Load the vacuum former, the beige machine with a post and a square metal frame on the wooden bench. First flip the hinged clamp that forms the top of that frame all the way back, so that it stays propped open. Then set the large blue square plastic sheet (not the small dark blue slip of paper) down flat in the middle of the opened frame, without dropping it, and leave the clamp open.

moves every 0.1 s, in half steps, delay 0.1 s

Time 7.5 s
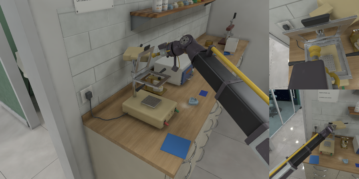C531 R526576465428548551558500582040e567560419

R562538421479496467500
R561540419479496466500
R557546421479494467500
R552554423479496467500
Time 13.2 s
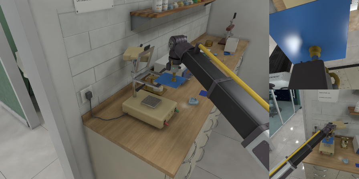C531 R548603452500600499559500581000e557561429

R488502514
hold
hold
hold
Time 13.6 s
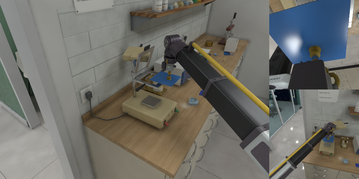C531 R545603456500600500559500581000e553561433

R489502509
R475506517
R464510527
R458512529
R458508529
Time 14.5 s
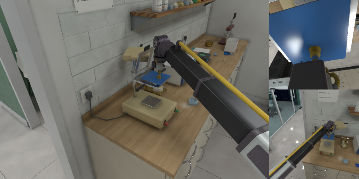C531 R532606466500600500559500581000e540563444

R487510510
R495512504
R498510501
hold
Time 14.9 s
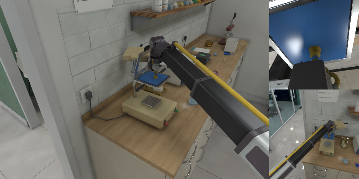C531 R529608468500600500559500581000e539565446

hold
R499500498500500500530
hold
R500500500
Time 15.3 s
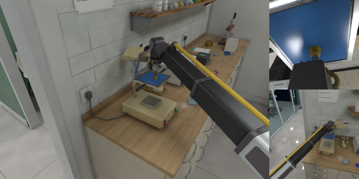C531 R529609468500600500559500581000e538566446

hold
hold
R500496500
R502488499
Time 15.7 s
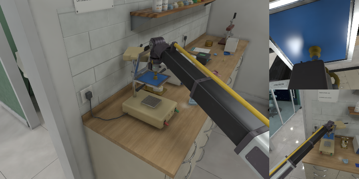C531 R529609468500600500559500581040e538566446

R503472497
R509456492
R530448478
R554448464
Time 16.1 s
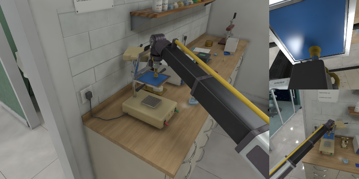C531 R530602467500600500559500581040e541558444

R572450449
R578454444
R577458445
R568464451
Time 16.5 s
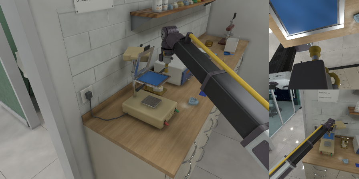C531 R545592456500600500559500581040e555550432

R551472463
R532484478
R516492491
hold
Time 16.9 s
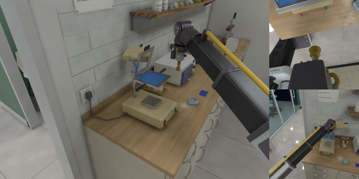C531 R554587449500600500559500581040e562547427

hold
R500500500
hold
hold
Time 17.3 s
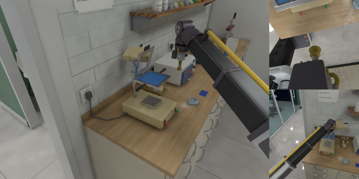C531 R555587449500600500559500581040e562546427

hold
hold
hold
hold
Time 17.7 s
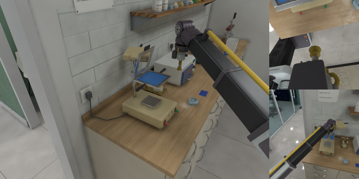C531 R555587449500600500559500581040e562546427

done
